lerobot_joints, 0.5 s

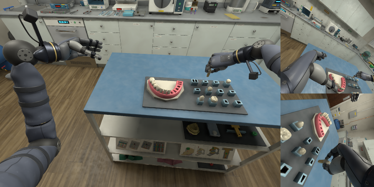R joints 88 42 -90 49 128 -59 -104, 728 -313 113, 51 -1 -86, 3 100 0, 3, tips 15 34 124, 16 61 125, 7 44 66, -9 41 58, -21 40 53. L joints 36 22 11 116 58 -86 66, 567 210 289, 26 -90 -35, -96 -29 5, 96, tips 15 12 123, 21 -106 124, 4 -106 125, -13 -107 122, -28 -104 102. Torso joints 690. Camera 131 8 523, 69 7 -72, 10 -100 0
{"right_j1.pos": 87.5, "right_j2.pos": 42.2, "right_j3.pos": -89.5, "right_j4.pos": 49.0, "right_j5.pos": 128.2, "right_j6.pos": -58.8, "right_j7.pos": -104.2, "right_grip.pos": 3, "right_thumb_x.pos": 15.3, "right_thumb_y.pos": 34.4, "right_thumb_z.pos": 123.9, "right_index_x.pos": 15.5, "right_index_y.pos": 60.6, "right_index_z.pos": 124.9, "right_middle_x.pos": 6.9, "right_middle_y.pos": 43.8, "right_middle_z.pos": 65.8, "right_ring_x.pos": -9.4, "right_ring_y.pos": 40.5, "right_ring_z.pos": 58.0, "right_little_x.pos": -21.1, "right_little_y.pos": 39.9, "right_little_z.pos": 52.6, "left_j1.pos": 36.1, "left_j2.pos": 22.2, "left_j3.pos": 11.3, "left_j4.pos": 116.3, "left_j5.pos": 58.0, "left_j6.pos": -86.5, "left_j7.pos": 65.8, "left_grip.pos": 100, "left_thumb_x.pos": 15.0, "left_thumb_y.pos": 12.0, "left_thumb_z.pos": 123.1, "left_index_x.pos": 21.1, "left_index_y.pos": -105.6, "left_index_z.pos": 124.2, "left_middle_x.pos": 4.0, "left_middle_y.pos": -106.2, "left_middle_z.pos": 125.3, "left_ring_x.pos": -12.6, "left_ring_y.pos": -106.9, "left_ring_z.pos": 121.5, "left_little_x.pos": -28.1, "left_little_y.pos": -104.4, "left_little_z.pos": 102.2, "t1.pos": 690.2}

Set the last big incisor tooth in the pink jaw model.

{"right_j1.pos": 100.2, "right_j2.pos": 49.5, "right_j3.pos": -105.9, "right_j4.pos": 81.9, "right_j5.pos": 104.2, "right_j6.pos": -35.7, "right_j7.pos": -54.1, "right_grip.pos": 0, "right_thumb_x.pos": 15.3, "right_thumb_y.pos": 43.4, "right_thumb_z.pos": 121.9, "right_index_x.pos": 16.5, "right_index_y.pos": 52.3, "right_index_z.pos": 122.2, "right_middle_x.pos": 6.9, "right_middle_y.pos": 44.9, "right_middle_z.pos": 63.1, "right_ring_x.pos": -10.4, "right_ring_y.pos": 41.5, "right_ring_z.pos": 56.0, "right_little_x.pos": -21.3, "right_little_y.pos": 41.4, "right_little_z.pos": 50.8, "left_j1.pos": 36.3, "left_j2.pos": 22.3, "left_j3.pos": 11.3, "left_j4.pos": 116.2, "left_j5.pos": 58.0, "left_j6.pos": -86.6, "left_j7.pos": 65.9, "left_grip.pos": 100, "left_thumb_x.pos": 15.0, "left_thumb_y.pos": 12.0, "left_thumb_z.pos": 123.1, "left_index_x.pos": 21.1, "left_index_y.pos": -105.6, "left_index_z.pos": 124.2, "left_middle_x.pos": 4.0, "left_middle_y.pos": -106.2, "left_middle_z.pos": 125.3, "left_ring_x.pos": -12.6, "left_ring_y.pos": -106.9, "left_ring_z.pos": 121.5, "left_little_x.pos": -28.1, "left_little_y.pos": -104.4, "left_little_z.pos": 102.2, "t1.pos": 688.8}
